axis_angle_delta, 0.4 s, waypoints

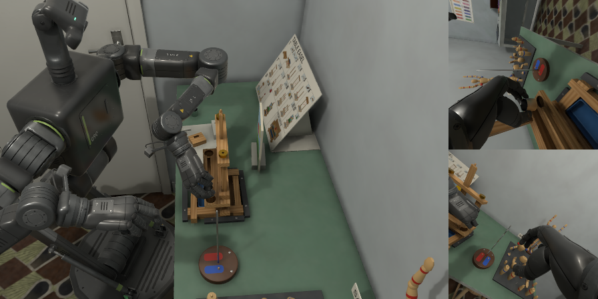R 372 -315 311, 38 18 -91, 82 38 42, 46, tips 15 16 124, 24 77 125, 6 77 125, -10 40 66, -21 39 59. L 438 -55 158, 60 22 -77, -31 95 3, 21, tips 15 -26 124, 24 -65 125, 6 -60 125, -10 -43 56, -22 -42 51. Base. Camera 680 -717 1021, -20 68 -71, 96 28 0

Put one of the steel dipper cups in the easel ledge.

right position: 0.0 0.1 0.0; gripper: 4.6; index: 0.0 0.0 0.0; middle: 0.0 0.0 0.0; ring: 0.0 0.0 0.0; little: 0.0 0.0 0.0
left position: 0.2 -0.3 -1.3; rotation: 0.12 -0.41 0.91 1.7; gripper: 0.7; thumb: 0.1 -1.7 -0.4; index: -0.1 0.8 -0.2; middle: 0.0 0.9 -0.4; ring: 0.0 0.0 0.0; little: 0.1 0.1 0.0
base: 0.0 0.0 0.0
